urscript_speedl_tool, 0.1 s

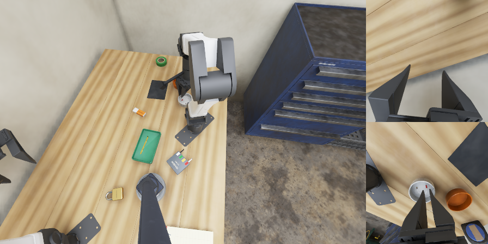R -9 576 449, -2 100 0, -69 -1 72, 13. L -494 481 87, 3 100 2, -69 3 -73, 75. Camera 626, 0 88 47, 100 0 0

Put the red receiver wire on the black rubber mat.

speedl(in_tool([-0.008, 0.000, 0.028, -0.03, -0.06, 0.03]), a=5) # right
rq_move(212) # right
speedl(in_tool([0.000, 0.000, 0.000, 0.00, 0.00, 0.00]), a=5) # left
rq_move(0) # left
